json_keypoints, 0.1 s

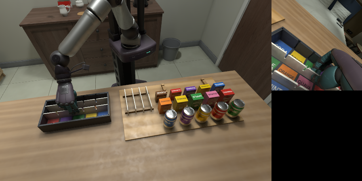R 410 -481 53, 8 -3 -100, 95 -32 8, 1, tips 15 38 124, 24 54 126, 6 53 126, -10 43 55, -22 42 50. Base. Camera 905 -419 623, -59 31 -74, 49 87 -3
{"arm": {"points": [401.1, -478.0, 172.7, 400.5, -477.8, 52.3, 420.0, -484.4, 53.9], "thumb": [14.7, 37.7, 124.4], "index": [24.1, 53.6, 125.5], "middle": [6.0, 53.1, 125.7], "ring": [-10.0, 43.2, 55.3], "little": [-22.1, 42.0, 50.5]}, "base": [0.0, 0.0, 0.000]}

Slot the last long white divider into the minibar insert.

{"arm": {"points": [402.4, -471.2, 197.2, 398.8, -469.9, 76.6, 424.1, -478.7, 78.7], "thumb": [14.7, 33.8, 124.3], "index": [24.1, 57.5, 125.5], "middle": [6.0, 57.2, 125.6], "ring": [-10.2, 43.4, 55.3], "little": [-21.7, 42.0, 50.4]}}
